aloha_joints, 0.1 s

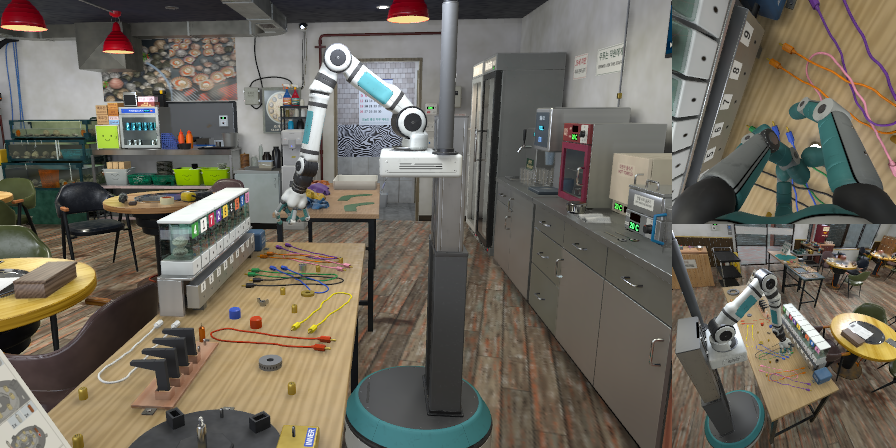R joints -12 44 125 -115 22 -22, 538 17 1001, 39 -26 -88, -75 47 -47, 39, tips 0 28 100, 23 -8 147, 16 22 108, -16 22 108, -23 -8 147. Torso joints 919. Base. Camera 138 2019 1418, 10 -97 -21, -100 -10 -1
[-0.211, 0.766, 2.187, -2.004, 0.380, -0.391, 0.25, 0.000, 0.028, 0.100, 0.023, -0.008, 0.147, 0.016, 0.022, 0.108, -0.016, 0.022, 0.108, -0.023, -0.008, 0.147, 0.919, 0.000, 0.000, 0.000]

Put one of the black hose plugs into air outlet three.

[-0.296, 0.812, 2.144, -2.106, 0.375, -0.339, 0.25, 0.000, 0.028, 0.101, 0.023, -0.008, 0.147, 0.016, 0.022, 0.108, -0.016, 0.022, 0.108, -0.024, -0.007, 0.146, 0.919, 0.000, 0.000, 0.000]
